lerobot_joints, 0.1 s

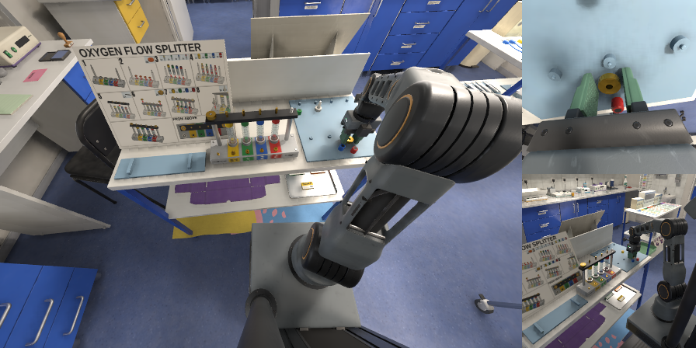R joints 23 12 108 0 61 -24, 439 -159 25, 0 0 -100, 1 -100 0, 35. Torso joints 302. Base. Camera 8 166 495, 52 -1 -86, -1 -100 0
{"j1.pos": 22.9, "j2.pos": 11.7, "j3.pos": 107.5, "j4.pos": 0.2, "j5.pos": 60.6, "j6.pos": -23.6, "grip.pos": 37, "t1.pos": 302.5, "forward.pos": 0.0, "left.pos": 0.0, "turn_left.pos": 0.0}

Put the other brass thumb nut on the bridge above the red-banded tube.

{"j1.pos": 22.9, "j2.pos": 11.7, "j3.pos": 107.5, "j4.pos": 0.2, "j5.pos": 60.7, "j6.pos": -23.6, "grip.pos": 22, "t1.pos": 302.5, "forward.pos": 0.0, "left.pos": 0.0, "turn_left.pos": 0.0}
